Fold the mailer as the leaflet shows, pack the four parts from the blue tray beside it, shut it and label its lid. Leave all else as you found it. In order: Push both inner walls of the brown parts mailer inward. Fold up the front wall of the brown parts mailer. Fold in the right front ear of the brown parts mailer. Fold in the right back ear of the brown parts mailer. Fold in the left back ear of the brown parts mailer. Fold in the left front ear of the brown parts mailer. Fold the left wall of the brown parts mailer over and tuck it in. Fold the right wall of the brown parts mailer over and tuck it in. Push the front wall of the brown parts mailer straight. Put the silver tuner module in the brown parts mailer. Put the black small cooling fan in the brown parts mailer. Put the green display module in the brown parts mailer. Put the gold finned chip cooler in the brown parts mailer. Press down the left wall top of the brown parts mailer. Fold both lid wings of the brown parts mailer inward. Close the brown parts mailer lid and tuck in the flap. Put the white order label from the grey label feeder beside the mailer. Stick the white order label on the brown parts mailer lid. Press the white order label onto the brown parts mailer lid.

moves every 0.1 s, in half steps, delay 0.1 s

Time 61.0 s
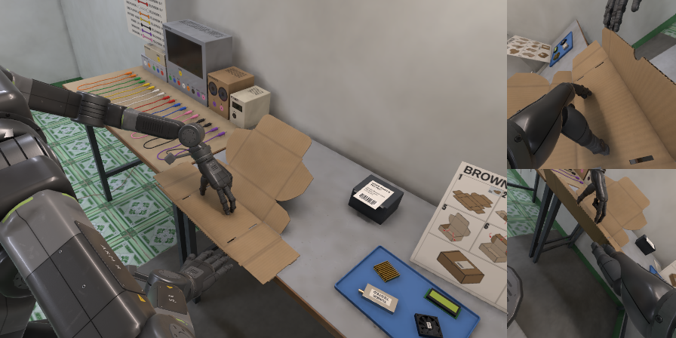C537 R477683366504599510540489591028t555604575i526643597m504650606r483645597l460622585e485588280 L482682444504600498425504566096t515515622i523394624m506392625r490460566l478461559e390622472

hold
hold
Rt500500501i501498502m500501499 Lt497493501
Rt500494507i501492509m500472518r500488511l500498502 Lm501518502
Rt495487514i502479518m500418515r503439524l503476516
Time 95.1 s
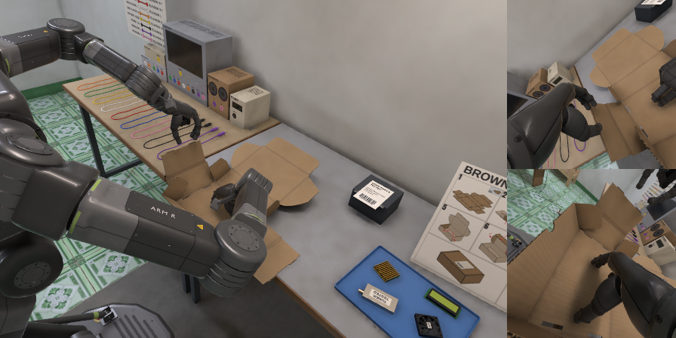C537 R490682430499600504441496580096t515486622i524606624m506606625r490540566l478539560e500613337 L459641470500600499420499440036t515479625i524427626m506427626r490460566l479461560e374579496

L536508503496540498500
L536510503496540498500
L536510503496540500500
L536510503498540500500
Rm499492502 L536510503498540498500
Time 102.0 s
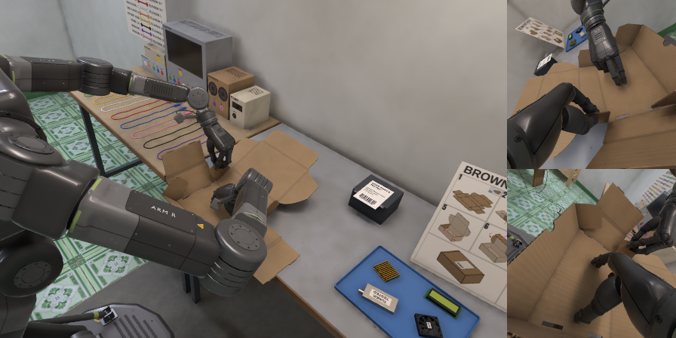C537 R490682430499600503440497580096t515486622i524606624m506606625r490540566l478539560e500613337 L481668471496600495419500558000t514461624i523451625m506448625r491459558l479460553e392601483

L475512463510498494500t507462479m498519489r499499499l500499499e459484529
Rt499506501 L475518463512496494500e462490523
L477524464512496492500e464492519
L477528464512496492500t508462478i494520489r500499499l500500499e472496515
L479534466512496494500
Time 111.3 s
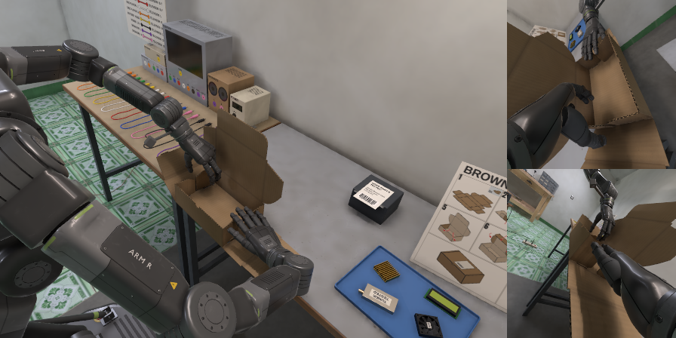C537 R507687404474584547458446573029t555604575i527643597m505653603r483646597l460622586e488626316 L470665458509599514414500550075t515500624i524410626m507410625r490459566l479461559e380593492

L464412511490466504500
Rl503501499 L462422513488462504500
L464440517490462504500
L466460521492462502500
Rr494493507 L469478525494460500500e448492511
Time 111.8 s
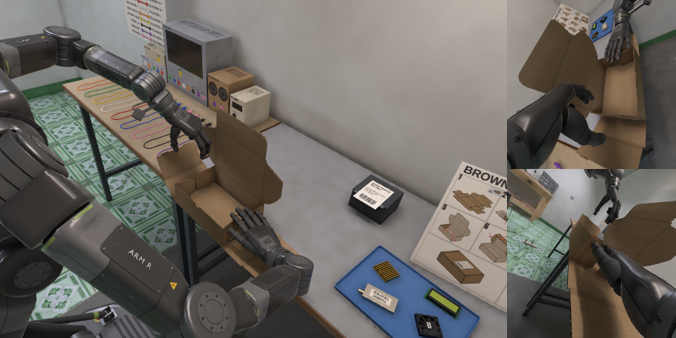C537 R507687404474584547458446573030t555604575i527643597m505653603r483645597l460622586e488626316 L460646461503600507402501522073t515497625i524410625m507409625r490459566l479461559e369585497

Ri503491509 L469488529496460500500e450494509
Rr493493507 L471494529496460500500
L471496529496460498500
Rl504501499 L471498529496460498500
L471498531496462498500
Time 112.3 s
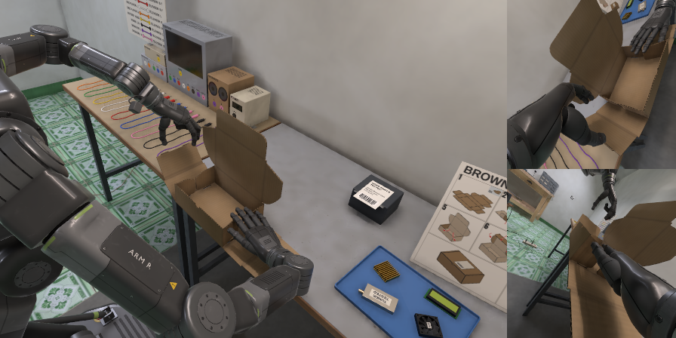C537 R507687404474584547458446573029t555604575i526643597m505653603r483645597l460622586e488626316 L451642469503600504402503483073t515497625i524410625m507409625r490459566l479461559e358585499

L473498529498462498500
Rl503502499 L477500528498460500500
Rr493492507 L479502526498460500500
Ri504492509 L483504526500460498500
Rl503503497 L487508526500460498500e484502500
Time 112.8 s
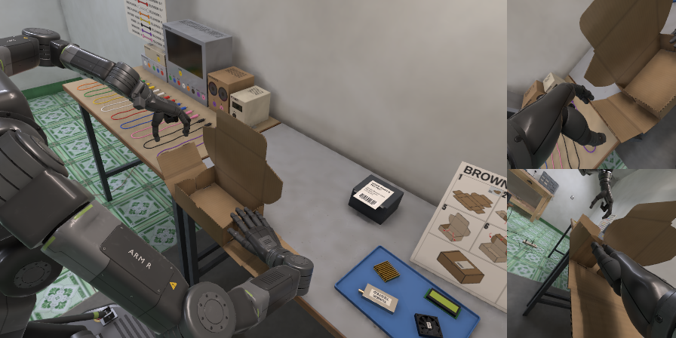C537 R507687404474584547458446573030t555604575i526643597m505653603r483645597l460623586e488626316 L445642476503600502412504453073t515497625i524410625m507409625r490459566l479461559e353587499

Ri505491509r493492508l503502498 L491510528500460500500
Ri505491510r494491508 L495510528502460500500
Rr494492508 L494512524502460500500
Rl503502498 L494512524502460500500
Ri505490510r494493507 L495512526502460500500
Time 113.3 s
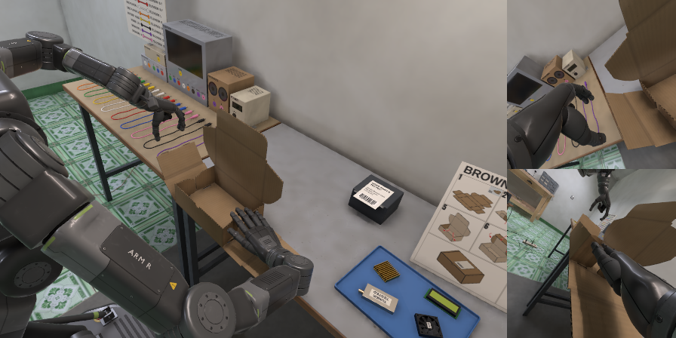C537 R507687404474584547458446573031t555604575i527646595m505653603r482644598l460623586e488626315 L442644483504600504434505425073t515497625i524410625m507409625r490459566l479461559e355589498

Ri505489511r494492508 L495514526502460500500
Ri505490510 L496514524502460498500
Ri505489509l503502497 L496510520502468500500
L500506510502484500500
Ri505490509r494492509
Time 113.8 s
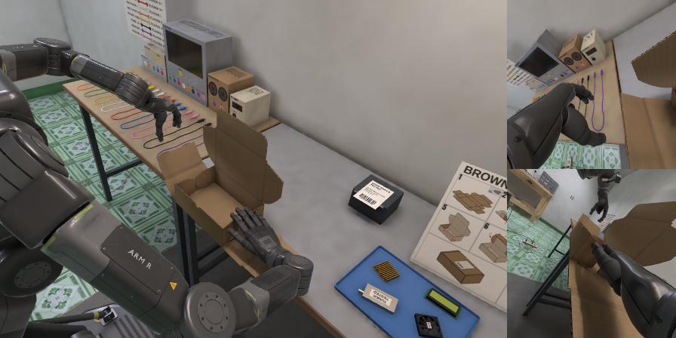C537 R507687404474584547458446573029t555604575i526642597m505653603r482645597l460623586e488626315 L440647489503600506461507408073t515497625i524410625m507409625r490459566l479461559e359593497

Ri505492508
Ri505493507l502502496 L502500498
Rr494492508l502502495
Ri505492508r494491509l501503494
Rl501503494 L502500498
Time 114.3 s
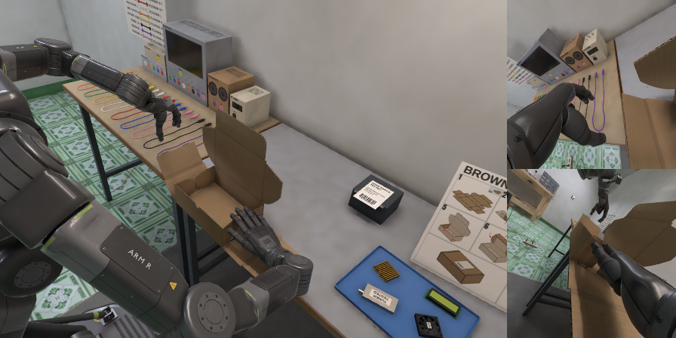C537 R507687404474584547457447573029t555604575i526642597m505653603r482646596l461623585e488626315 L440647489503600507462507408073t515497625i524410625m507409625r490459566l479461559e360593497

Rl501504493
Rr494491509l501503497 L502500498
Rl501502498
Ri505492509r495490509l500499503 L504500498
hold
Rl499498503
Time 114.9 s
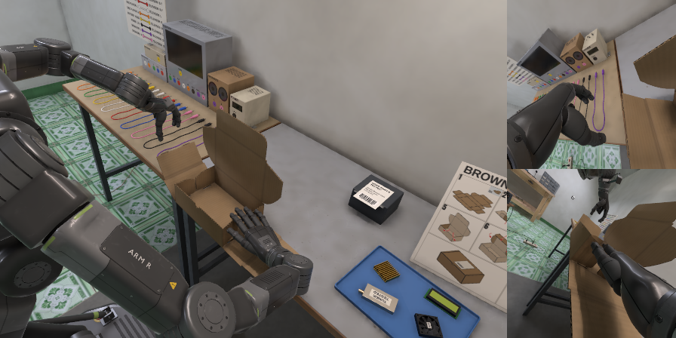C537 R507687404474585547457447573030t555604575i527643597m505653603r481644598l461625581e488626316 L440647489503600507462507408073t515497625i524410625m507409625r490459566l479461559e360593497

Rr496493507l499498503 L502526498498494502500e492504500
Rl499497504 L502562494494486502500e500522494
Ri506490510 L510578484490480504500
Rl500499501 L521564472490476504500
Rr497493507l500499502 L537530457494476502500
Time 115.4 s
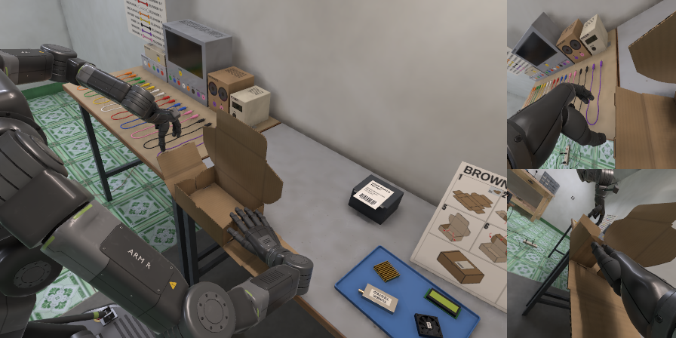C537 R507687404474584547457446573030t555604575i527643597m505653603r481643599l460624583e488626315 L441659486500600501474501404073t515497625i524410625m507409625r490459566l479461559e366600494

L547496447498478500500
Rr497494507l500498503 L551476443500482500500
Rr497494506 L551470443500484500500e564498477
Rl500497503 L549474443500486500500e561496475
Rr497494506 L549480443500488500500e559494473
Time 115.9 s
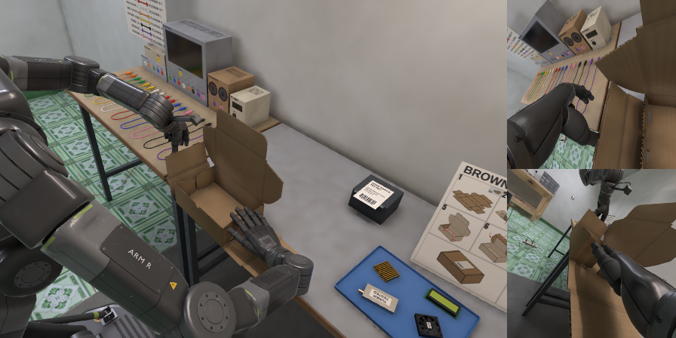C537 R507687404474584547457446573029t555604575i527643597m505653603r482644598l460624584e488626316 L452655474501600500489500401073t515497625i524410625m507409625r490459566l479461559e381603488

Ri506491509l500498502 L547490443502490502500e561482473
L547494443506492500500e563470471
Rr498495506l499497503 L545504445508492500500e561464469
Ri505491508 L541516449512494500500e557472463
Rr498494506 L535530457514498500500e543496463
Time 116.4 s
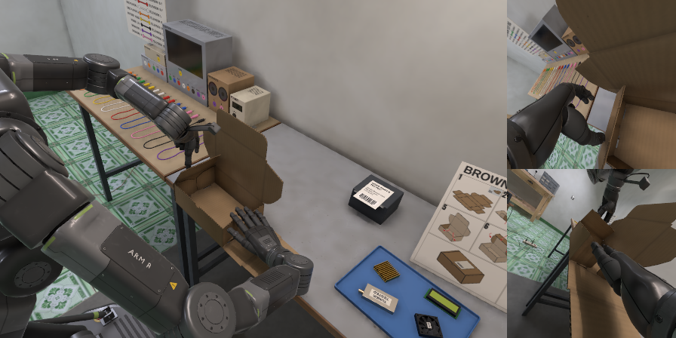C537 R507687404474584547457446573030t555604575i527643597m505653603r482646597l460624584e488626315 L463654460500600504497504400071t513496625i524410625m507409625r490459566l479461559e400597479

Rr497494506l500497504 L529542463512500500500t503502499e531516463
Ri505492508l500496504 L519538476508500500500t503503499
Ri506493507r497494506 L510520490t503504499
L504508498t503504500
hold
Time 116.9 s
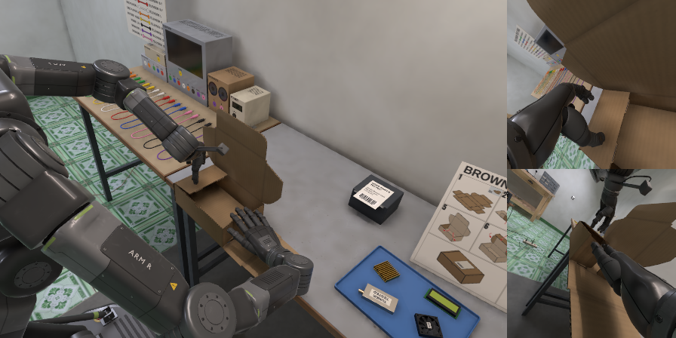C537 R507687404474584547457446573029t555604575i527643597m505653603r482644598l460624583e488626315 L468660455500599512498512401072t514496624i524410625m507409625r490459566l479461559e409598470

Lt503503500
Rr497495505 Lt502503500
Rr497496504l499495505 L502508496500498500500t501495500i500503500m500504500
L498520496496492500500t500493501i500504500m500505500
Rl499496505 L496530496494484500500i500504500m500505500
Rl499495506 L498534500498480502500t499494500i500505500m500505500
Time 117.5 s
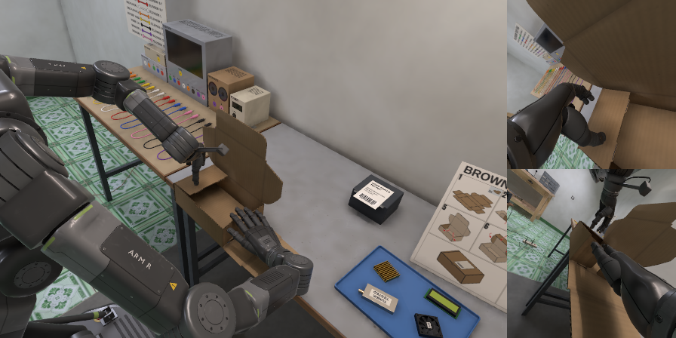C537 R507687404474584547457446573029t555604575i527643597m505653603r482644598l460624583e488626315 L467662454500600510501510400066t516494624i524413625m507413625r490459566l479461559e409601469

Ri505493508 L502532502502482502500i500505500m500505500
Rr498497503l499494507 L502530504502486500500i501500500m500505500
Rr498497503 L502532502500490500500t501495500i500499500m500505500
Ri505491509 L502532502500494500500t502494500m500505500
L502524502500494500500t501495500m500505500
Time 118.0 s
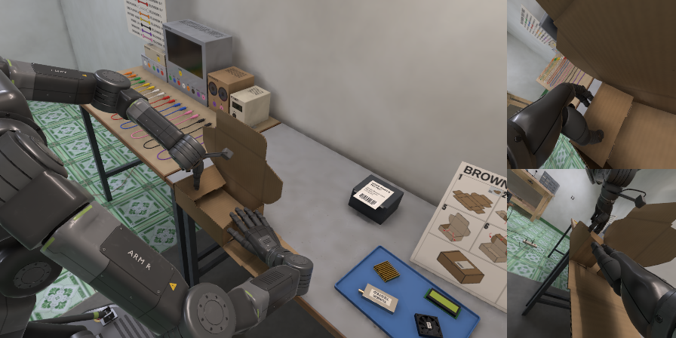C537 R507687404474584547457446573030t555604575i527645596m505653603r482644598l460624584e488626315 L467668454499600510513510401059t514490624i524413625m506420625r490459566l479461559e410605466

Rl500494506 L500524504500494500500t501495500i500501500m500505500
L500520504500494502500t501495500m500505500
Rr498498503 L500514504504496502500m500505500
L500508504506498502500t501501500m500505500
Rr499498503l500493507 L500506502508500502500m500505500
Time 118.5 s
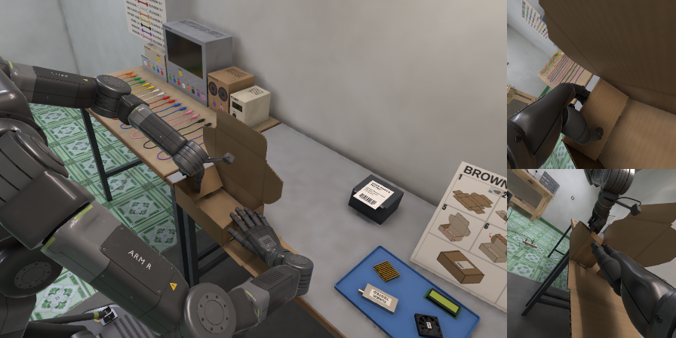C537 R507687404474584547457446572030t555604575i527643597m505653603r482645597l460624584e488626315 L466672455498599511518511402050t515486624i523413625m506428625r490459566l479461559e410607464

Rr499498502 L498504502508500502500m500505500
L498504502m500505500
Rr498497503 L498502504500500500500t500491500i500504500m500503499r500500499e490492518
Rl499493507 L498502504496500500500r500500498l500500499
Rr498497503 L500500504496500498500t499490500i500505500m500502499l500499498
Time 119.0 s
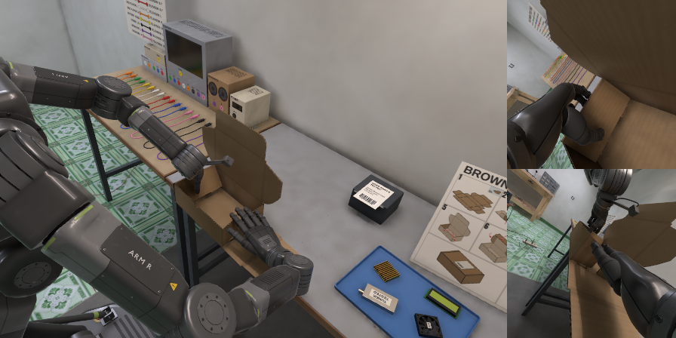C537 R507687404474584547457446572030t555604575i527644597m505653603r483645597l461624584e488626315 L465673456497599514518514403049t516488624i523414625m506434625r490459566l479461559e410607464

L500500504494500498500m500503499r500500498
L500498504494500500500i500503500m500504499
Rl499492508 L498498504494500500500t499493499i500503500m500505499
L498498504494500498500t499492499m500503500r500500499
L498500504498500500500t499491499i500502500m500503500
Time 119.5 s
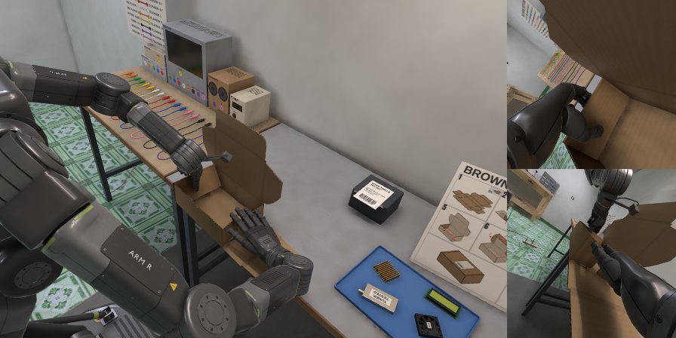C537 R507687404474584547457446572030t555604575i527644597m505653603r483644598l460623584e488626315 L465672456498600509518509402039t516483625i523420625m507437624r490459564l479460558e408606467

Ri504492508r497498502 L500502504i500502500
Rr497499501l498492508 Lt499491499i500502500m500503500
L502500502502500500500i500503500
Lt499491499m500503499
Rl499491509 Li500502500m500504499
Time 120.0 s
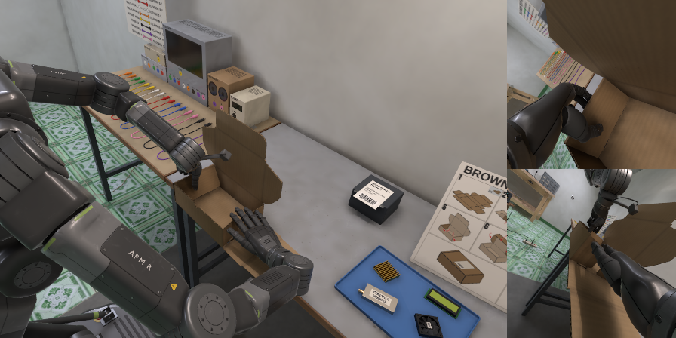C537 R507687404474584547457446572030t555604575i527643597m505653603r482644598l460623584e488626315 L464672457499600508518508402033t517480625i523423625m507440625r490459563l479460557e407606468

Lt499491499i500502500
Ri504493507 Li500502500m499504499
Rr499499501 Lt499490498i500503499m499505498l500500499
L502504502498500498500t499489497i500503499m499506498
L500510504492500492500t500488497i500503499m500506498r500500499
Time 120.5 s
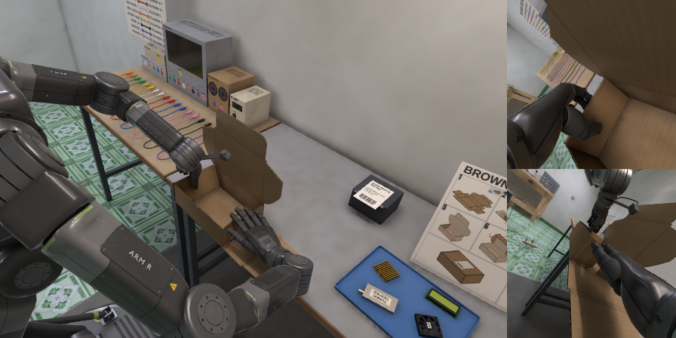C537 R507687404474584547457446572029t555604575i527643597m505653603r482645598l460623584e488626315 L464672457499600508518508402027t516477624i523428625m506442625r490459563l479460557e407606468

Rl499490509 L500512504488500488500t500488498i500503500m500506498
L500508502486500486500m500505498l501500499
L500504500484500488500t501489498i500503500m500505498r500500499
L500502502484500488500t501489498i500504500m500507498
Rl499490510 L502502500488500490500t501488497i500504500m500509498r500499499l500500499
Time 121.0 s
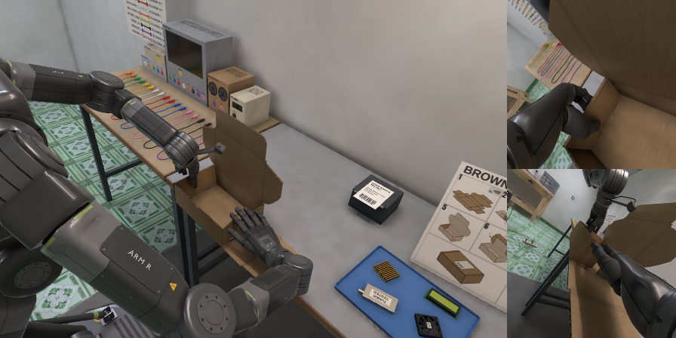C537 R507687404475584547456446572029t555604575i527643597m505653603r482645598l460623584e488626315 L464673457509600496519495402016t516469624i523432624m506445624r490459562l479460556e400608474

Rr499499501 Lt501487496i499505499m499510497r500499498l500499498
Ri505494507 L504502498t501485496i499505499m499511496
Lt501484495i499505499m499512495r499499498
Rl499489510 Lt501484495i500505499m499513494l500500499
Ri504494507 L506502496t501486495m498512494r500500499
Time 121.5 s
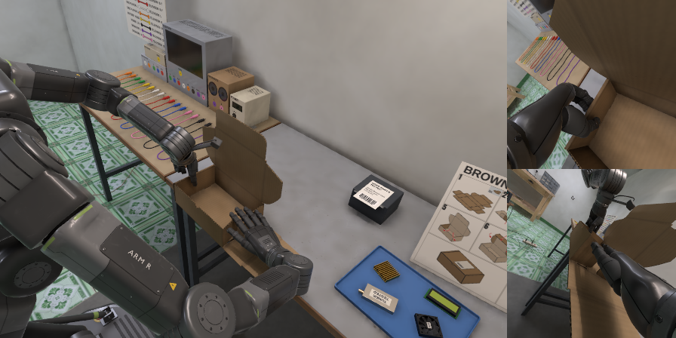C537 R507687404475584547457446572030t555604575i527645596m505653603r482644598l460623585e488626315 L463673458512599493519491402009t516466623i523437624m507447625r490458560l479459554e399608475

L508502494508502500500t500494499i500501500m499505498r501500500
Rr500499501l500495504 L508502492516502504500t500501500i500499500m500499500l500500501
Rl501506495 L506502492524500506500t500502500i500498500m501497500r500500501
Rr499498503l501508493 L506504492524500506500t500503500i500498500m501497500e524496482
Ri504491509l501507494 L506506494526500505500t499502500i500498500m500498500
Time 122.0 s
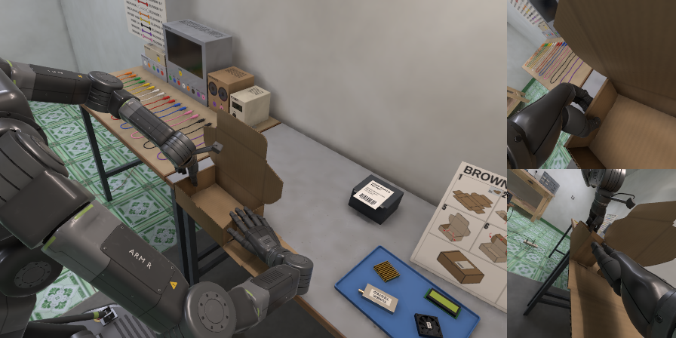C537 R507687404473585546457447573031t555604575i527647593m505653602r483646595l460617591e488626316 L464673457510599505518503402013t518468624i523435624m506445625r491458560l478459554e404608471

Rl501503497 L504506494526500505500t499503500i500496500m500496500
Ri504490510r499495506l501503497 L504508494524500508500t499503500
Ri504489510r498494508 L502508494524500508500i500497500m500497500
Rr498493508l500503497 L502512496518500506500t498502500i500499500m500499500
Ri504491509r498492509l500502497 L500520498508500502500i500501500
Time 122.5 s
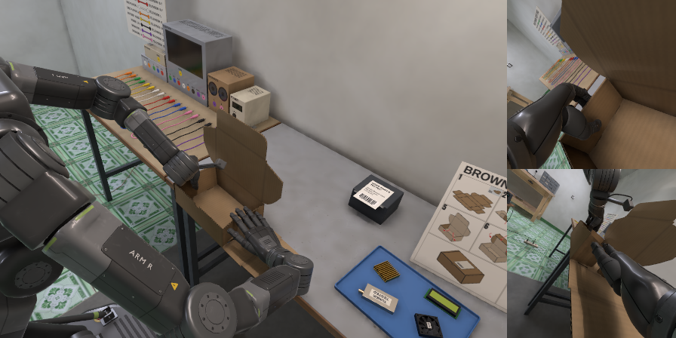C537 R507687404474585546457447573030t555604575i527644595m505653602r483648593l460622586e488626316 L464674457505597524518523404021t517472624i523431624m506441625r490458560l478459554e409609464

Ri504493507r497492509l500502497 L500524498i500503500m500501500r500501501
Rr497493508 L500528496t499499500i500505500r500501501
Ri504493508 L502528494i500505500
Rr496493508 L502526494t499498499i500504500r500501503
Lt499498499
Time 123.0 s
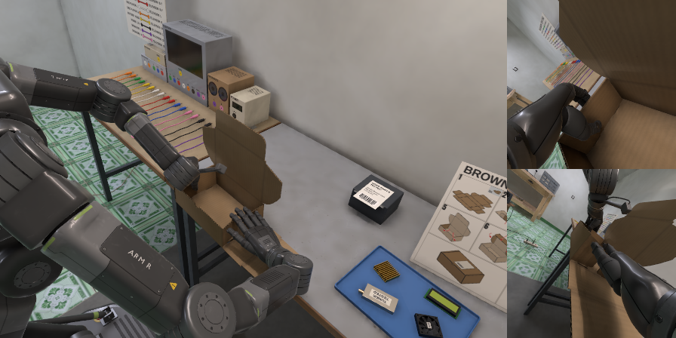C537 R507687404474585546457447573029t555604575i527643596m505653602r484646596l460623586e488626316 L464675458504596527517526405020t516474624i523435624m506441625r490457556l478459554e409609463

Ri503491510 Lt499497499i500502499r500502504
Rr496492508l500502496 Lt498499500i501499501m500501500r500504512l501502505
Ri503489511l500502496 L502526494t499488497i500504499m499506497r500503509l501501504
Ri503489511r496492508l500502495 Lt501477493i499510497m499511494r500502506l501500501
Rl501503495 L502530496t502473491i498513496m499512494r500500503l501499498
Rl501503494 L502532496t501480493i499511497m500507497r500500501
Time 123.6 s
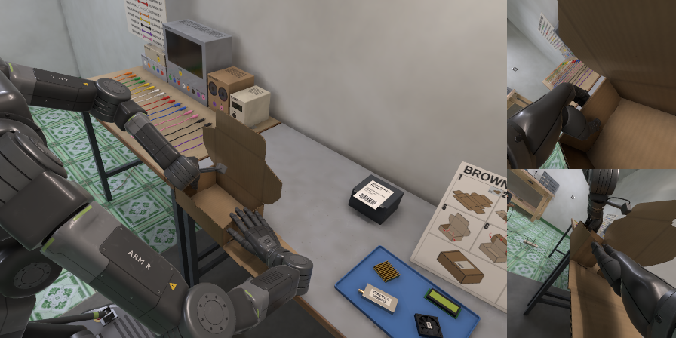C537 R507687404474585546457447573030t555604575i526643597m505653602r483645598l460622586e488626316 L464675457503596526517525405012t516468623i523436625m506446623r490458557l479460558e409609463

Rl501504493 L502534494t501482494r500500501l500500498
Ri504490511l500504492 L502536494t500485496i499508498m500504499r500501500l500500498
Rl500505491 Lt499490498i499505499m500502500l500500498
Ri505490511l500504491 L502536494t499494499i500503500m500500501r500501500l500499498
Rl500504492 Lt499497500i500502500m500499501l500499498
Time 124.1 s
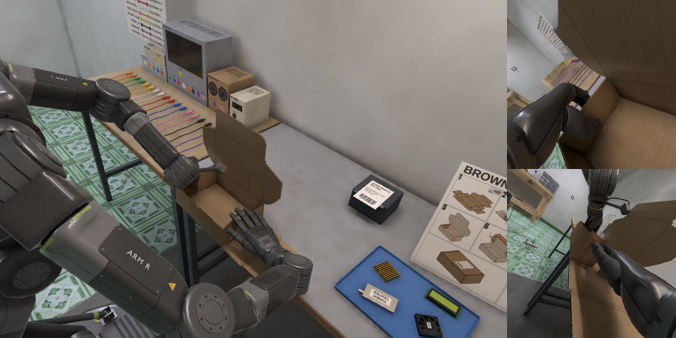C537 R507687404474585546457447573030t555604575i526645596m505653602r482644598l460625583e488626316 L464675458504597525517524405011t517468623i523437625m506448623r490456556l479460554e409610463

Ri505487513r497495506l500503492 L502536492t498498500i500501500m500498501l500499498
Ri505486513l500498503 Lt498499500i500499500r500501502
Rr497495505l500495509 Lt499499500i500499500m500499500r500500501l501500500
Ri505489510r497493507l501493511 L502532490t500499500m500501500l500500501
Ri505491508l500496506 Lt500500499m500500499
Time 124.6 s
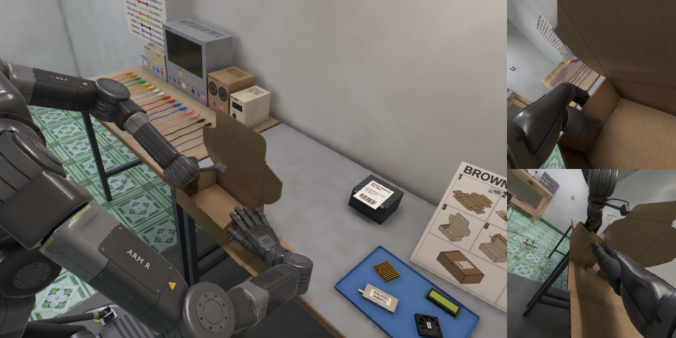C537 R507686404474585546457447573029t555604575i526642598m505653602r482645598l460626579e488626316 L464675458504597525517524404015t518471624i523437625m506446624r490456554l478459552e409610464

Rr497496504 L504530490t499501500i500498500m500499500
Lt499501500i500497500m500497500
Ri506492508 Lt499503500i500496500m500496500
Lt498507500i500495500m500487501r500501504l501502503
Ri506492508r498496504l500498503 Lt497507500m500487501r500503510
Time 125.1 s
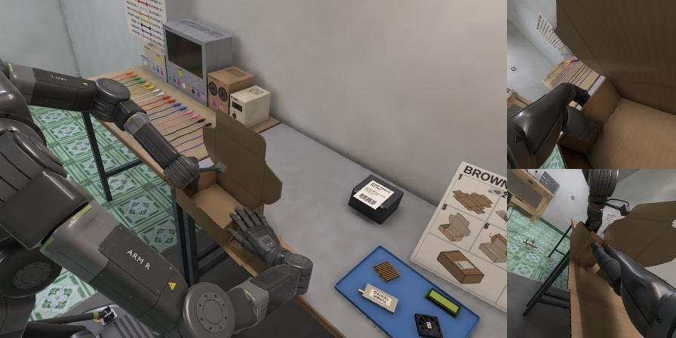C537 R507687404474585547457447573029t555604575i526643597m505653602r482644598l460624583e488626316 L464675458504597525517524404021t518474624i523433625m506443624r490456554l478459553e409610464

Lt497504500m500490501r499502510l500500502
Rl501497504 L504518490t498503500i501497500m500493501r499502511l500500502
L502500492t499504500i501495500m500493500r499502516
L506480500500500502500t500502500m500495500r500502516l501500502
L514462512490502508500i500497500m500497500r500500514l501500502
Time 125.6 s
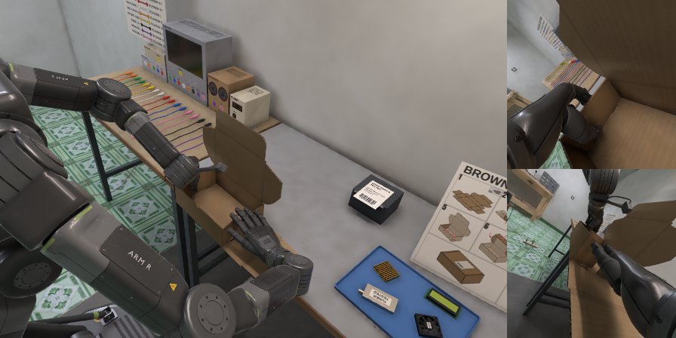C537 R507687404474585547457447573030t555604575i527643597m505653602r483644598l460624584e488626315 L464673456503597525516524404040t515482624i524427625m506427625r490460563l478461557e409609463

Ri505492509r497496504 L516448520486502510500r500499506
Rl500496504 L510444518r500501499
L500450514496500504500r500501494l500500501e489464532
Ri505492508 L494458514t500498500r500500493e487458534
Ri505491509r497497503 L492474512t500499500r500499496e487464530
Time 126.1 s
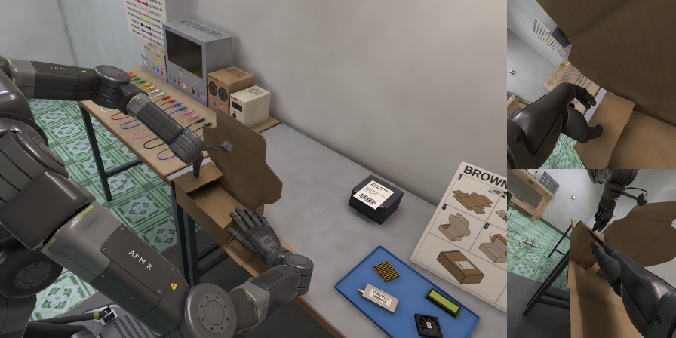C537 R507687404474584547457447573030t555604575i527645596m505653602r483644598l460624584e488626315 L465660460497598517514517403042t515482624i524425625m506425625r490460569l479461559e409602469

Rl500496505 L496490506r500500498e488482520
Ri505491509l500495505 L500500500500500500500e492494512
Rl500495506
hold
Rl500494506 L502504502t500501500
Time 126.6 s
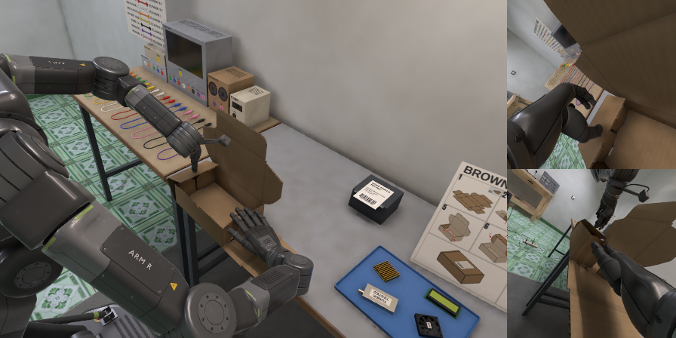C537 R507687404474584547457446573030t555604575i527643597m505653602r483644598l460624584e488626315 L464658462498598517514518403041t515481624i524425625m506425625r490460566l478461560e409597471

Rl499495506 L498508506
Rr496497504l499494506 L496512508
L498516504
Rl500495505 L502516500
Rl500494506 L504516498
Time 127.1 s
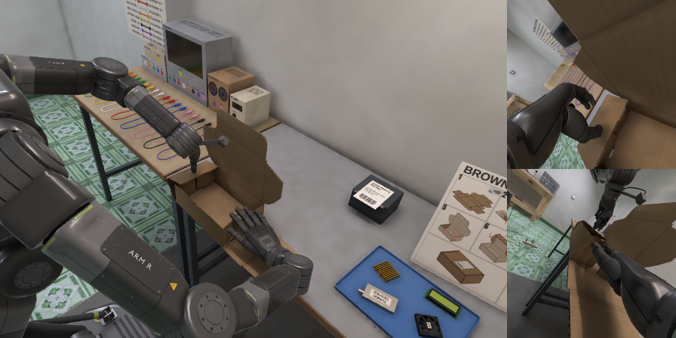C537 R507687404474584547457446573030t555604575i527643597m505653602r482646597l460624584e488626315 L463660463498598517514517403042t515482624i524425625m506425625r490460566l478461560e407598472

L504516498
Rl500494507 L504518496
Ri505492508r497496504 L504518496
Rl500493507 L504522498t500501501
Rr498496504l500495505 L504526498
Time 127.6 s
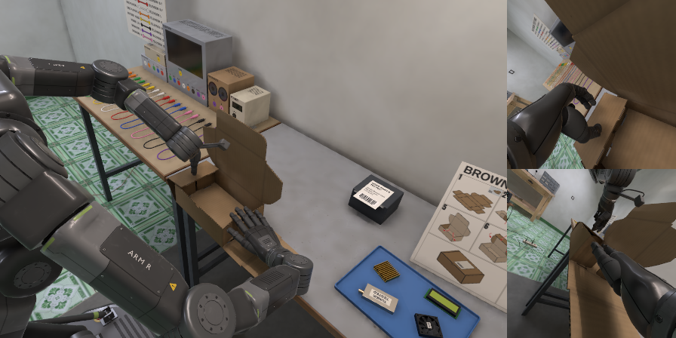C537 R507687404474584547457446573030t555604575i527643597m505653602r482645598l460623585e488626315 L464662462498599517514517402038t514479623i524425625m506425625r490460566l478461560e408599471

Rr498497503 L504530498t501504502
Ri505492507l501493507 L502532500t502506502
Rl501493507 L502532502t503508502
L500532504t504510502
Lt505512502
Ri505494506r498498502 Lt506513503
